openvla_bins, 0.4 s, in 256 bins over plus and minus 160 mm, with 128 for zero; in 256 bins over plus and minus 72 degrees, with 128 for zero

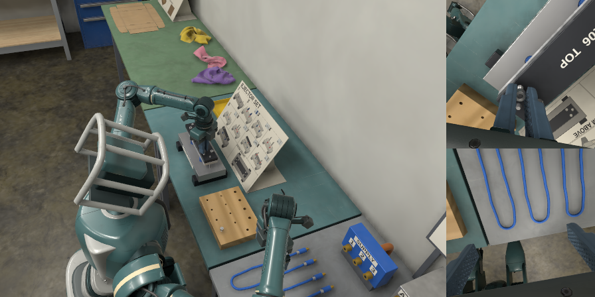R 131 294 1003, -5 73 69, 39 64 -66, 110. L -78 2 1431, -5 73 68, 63 -51 59, 11. Base. Camera 1140, 5 -73 -68

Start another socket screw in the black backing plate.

128 128 128 128 128 128 255 128 133 133 128 128 128 0 128 128 128
